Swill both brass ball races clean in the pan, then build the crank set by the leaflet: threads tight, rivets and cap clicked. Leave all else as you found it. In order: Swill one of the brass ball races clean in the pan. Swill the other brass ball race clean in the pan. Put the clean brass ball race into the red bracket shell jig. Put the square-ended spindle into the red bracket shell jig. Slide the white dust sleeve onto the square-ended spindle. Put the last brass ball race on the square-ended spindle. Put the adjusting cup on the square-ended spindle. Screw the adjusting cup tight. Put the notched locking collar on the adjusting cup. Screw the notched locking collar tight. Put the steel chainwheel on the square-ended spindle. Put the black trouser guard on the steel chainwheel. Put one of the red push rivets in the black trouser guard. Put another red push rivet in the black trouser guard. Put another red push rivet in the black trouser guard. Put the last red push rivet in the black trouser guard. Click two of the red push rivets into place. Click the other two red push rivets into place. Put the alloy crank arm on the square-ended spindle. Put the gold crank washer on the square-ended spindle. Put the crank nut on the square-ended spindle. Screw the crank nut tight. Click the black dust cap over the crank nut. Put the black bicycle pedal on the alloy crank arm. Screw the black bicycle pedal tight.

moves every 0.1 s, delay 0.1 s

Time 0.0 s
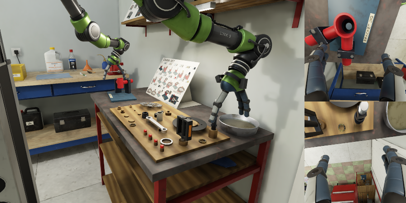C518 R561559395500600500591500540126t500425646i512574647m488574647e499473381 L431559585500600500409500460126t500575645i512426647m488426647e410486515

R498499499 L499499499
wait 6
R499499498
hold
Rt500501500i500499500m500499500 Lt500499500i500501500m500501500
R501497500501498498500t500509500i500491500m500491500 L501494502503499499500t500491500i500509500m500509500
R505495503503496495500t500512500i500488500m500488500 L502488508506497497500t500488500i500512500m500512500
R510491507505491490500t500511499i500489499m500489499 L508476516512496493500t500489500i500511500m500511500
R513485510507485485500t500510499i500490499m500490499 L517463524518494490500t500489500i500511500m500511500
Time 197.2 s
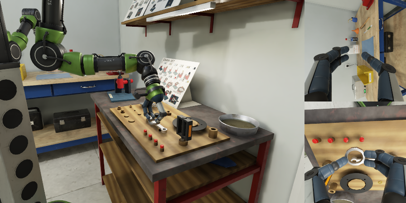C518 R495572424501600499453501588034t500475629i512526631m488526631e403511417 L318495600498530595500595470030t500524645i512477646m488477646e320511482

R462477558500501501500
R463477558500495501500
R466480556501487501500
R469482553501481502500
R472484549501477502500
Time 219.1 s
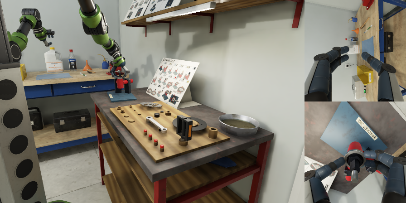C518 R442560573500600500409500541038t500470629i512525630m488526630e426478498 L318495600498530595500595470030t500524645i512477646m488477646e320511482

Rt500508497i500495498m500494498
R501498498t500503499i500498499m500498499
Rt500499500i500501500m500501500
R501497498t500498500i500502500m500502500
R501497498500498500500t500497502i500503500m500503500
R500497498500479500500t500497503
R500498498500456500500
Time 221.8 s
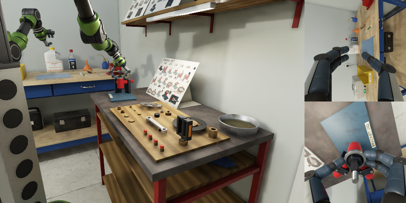C518 R442561573499600501402499520038t500470628i512525630m488526630e425482494 L318495600498530595500595470030t500524645i512477646m488477646e320511482

R502497498t500498500i500502500m500502500
R502497498t500498502i500503500m500503500
R501497498500487500500t500498503i500503499m500503499
R501497498500463500500i500502500
R500498496500442500500t500500499i500503501m500503501
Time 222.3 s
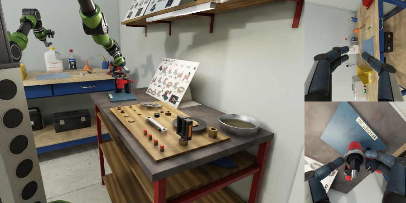C518 R442560574499600500406499535045t500467631i512529630m488529630e425482495 L318495601498530595500595470030t500524645i512477646m488477646e320511482

R501498496500431499500
R501498496501427499500i500502501m500502501
R502499497501426499500
R502499498501426499500i500501500
R502499498501428500500t500500501
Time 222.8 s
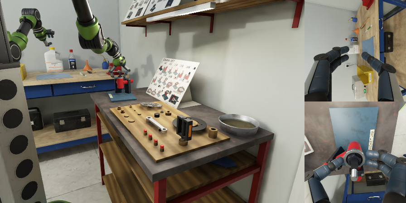C518 R442560573499600499418499443048t500466629i512531631m488532631e427498476 L318495600498530595500595470030t500524645i512477646m488477646e320511482

R502499499502441500500t500501500i500495499m500496499
R502500499502462500500t500501500i500496500
Ri500495500
R500501499t500502500i500499500m500499500
R500501499500511500500t500506498i500497499m500497499
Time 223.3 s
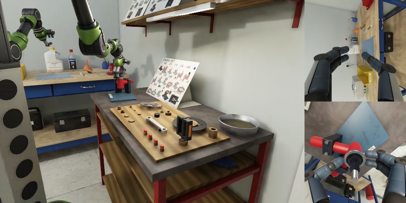C518 R443560573500600500468500405044t500467630i512527631m488529630e429502470 L318495600498530595500595470030t500524645i512477646m488477646e320511482

R500501498500533500500t500510496i500495498m500494498
R499500498500554500500t500512495i500493497m500492497
R499500499500567500500
R499499499500573500500t500511496i500494498m500493498
R500499499500575499500
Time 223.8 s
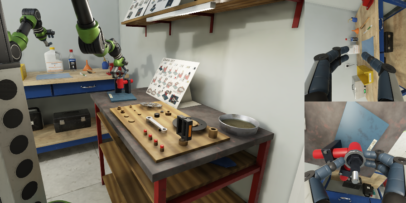C518 R442561573499600499423499437039t500470628i512525629m488526629e427497477 L318495601498530595500595470030t500524645i512477646m488477646e320511482

R500499499500574498500
R501499500500572498500
R501498500500564498500
R501498499499544499500
R502498499499524499500
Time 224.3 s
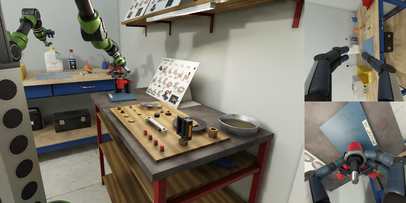C518 R442561573499600501404499529038t500470628i512525629m488527630e426480496 L318495600498530595500595470030t500524645i512477646m488477646e320511482

hold
hold
hold
R501498499t500509497
R501497499t500504499i500497499m500497499
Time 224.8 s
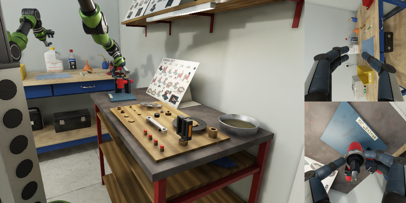C518 R442561573500600500409500541038t500470628i512526630m488527630e426477498 L318495600498530595500595470030t500524645i512477646m488477646e320511482

Rt500499500i500501500m500501500
R501497499500496500500t500498500i500502500m500502500
R501497499500478500500t500497502i500503500m500503500
R501497498500456500500
R501498496500439500500t500499502
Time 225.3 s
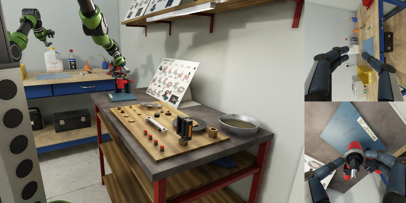C518 R442560574500600500403500523045t500467630i512529630m488530630e425483494 L318495601498530595500595470030t500524645i512477646m488477646e320511482

R501498495500430500500t500501500i500502500m500502501
R501498496501427500500t500501499i500503501m500502501
R502499497501426499500t500500499
R502499498501427499500
R502499499501429499500i500498500m500497500
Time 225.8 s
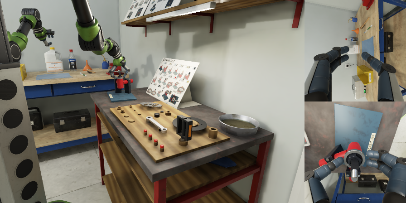C518 R442560573500600498429499430048t500466630i512532631m488532631e427499475 L318495600498530595500595470030t500524645i512477646m488477646e320511482

R502499500502447500500i500495500m500495500
R502500500502469500500i500495500m500495500
R501501499t500502500i500499500m500499500
R500501498t500506498i500498499m500498499
R500501498500517500500t500510497i500496498m500495498
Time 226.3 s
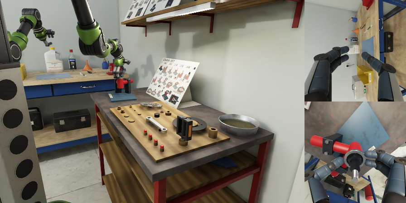C518 R443560573501600500468500405043t500468629i512528631m488528631e429502470 L318495600498530595500595470030t500524645i512477646m488477646e320511482

R500501498500539501500t500512495i500493497m500492497
R500501498500559500500
R499500498500570500500t500511496i500494499m500492498
R499500499500574499500
R500499499500576499500
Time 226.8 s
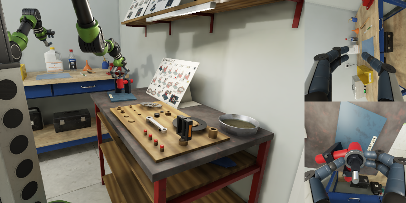C518 R442561573498600499413498450039t500470628i512525630m488527630e426496478 L318495600498530595500595470030t500524645i512477646m488477646e320511482

R500499499500574498500i500494498
R501500500500572498500
R501499499499559498500t500505499i500497499m500496499
R502498499499538498500t500499500i500500501m500499500
Rt500498500i500501500m500502500
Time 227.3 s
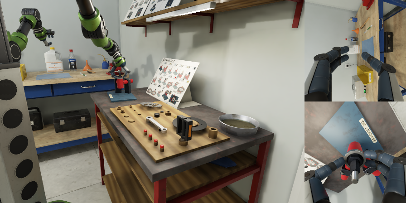C518 R442560573499600500407499536040t500469629i512526630m488527630e426479497 L318495600498530595500595470030t500524645i512477646m488477646e320511482

R502497498t500498502i500503500m500503500
R501497498500490500500t500498503m500503500
R501497497500467500500
R500498497500446500500t500500499i500501500
R501498496500433500500i500503501m500502501
